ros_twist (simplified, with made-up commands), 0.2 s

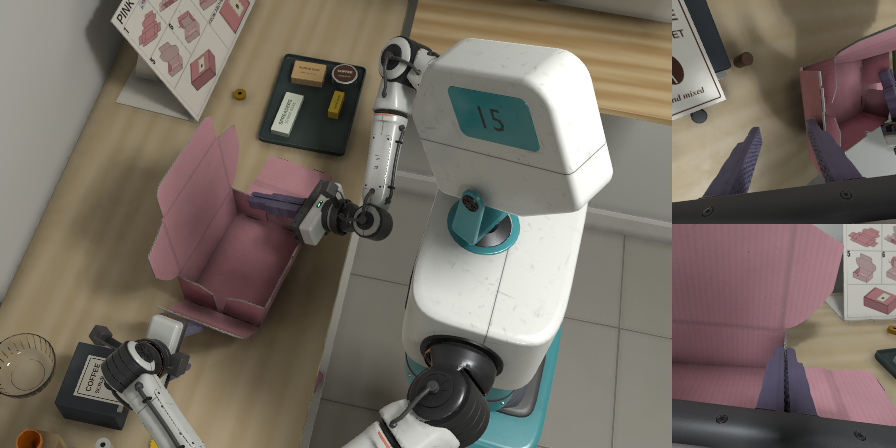R 501 -195 887, 94 -12 -33, -16 -98 -11, 2. L 497 153 932, -4 -55 -83, -6 -83 55, 60. Base. Camera 83 718 2399, 14 -51 -85, -95 -30 2

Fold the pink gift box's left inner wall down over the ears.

right_twist: {linear: {x: 0.003, y: 0.023, z: -0.001}, angular: {x: -0.37, y: 0.03, z: -0.02}}
right_gripper: {position: 0.000}
left_twist: {linear: {x: -0.008, y: -0.112, z: 0.010}, angular: {x: 0.10, y: -0.01, z: 0.00}}
left_gripper: {position: 0.061}
cmd_vel: {linear: {x: 0.000, y: 0.000}, angular: {z: 0.00}}
